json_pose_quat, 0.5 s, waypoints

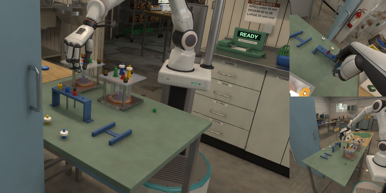R 501 -441 196, 0 1 -100, 95 -32 -1, 28, tips 21 42 176, 34 91 178, 9 91 178, -14 57 94, -30 56 84. Base. Camera 1745 91 611, -92 -16 -37, -21 97 11
{"arm": {"position": [0.501, -0.441, 0.196], "rotation": [0.004, -0.811, -0.585, 0.000], "gripper": 0.028, "thumb": [0.021, 0.042, 0.176], "index": [0.034, 0.091, 0.178], "middle": [0.009, 0.091, 0.178], "ring": [-0.014, 0.057, 0.094], "little": [-0.030, 0.056, 0.084]}, "base": [0.000, 0.000, 0.000]}

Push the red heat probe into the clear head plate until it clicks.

{"arm": {"position": [0.613, -0.418, 0.171], "rotation": [-0.002, -0.819, -0.574, 0.004], "ring": [-0.014, 0.057, 0.093]}}
